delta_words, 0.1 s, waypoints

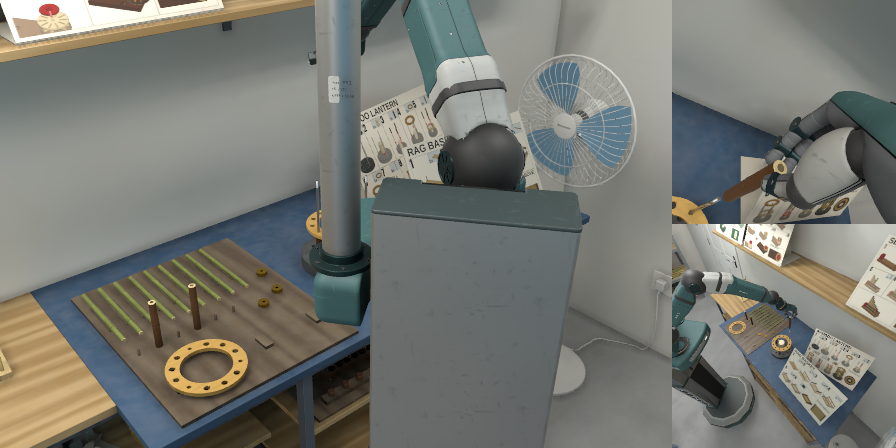R -19 532 1526, 0 100 0, -29 0 96, 7, tips 15 36 124, 24 58 125, 6 57 125. Base. Camera 1764, -1 48 88, 100 2 0

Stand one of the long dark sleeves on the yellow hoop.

R left 1 down 3 ccw 1 close 7t501508497i499496499m500497499 B500500500
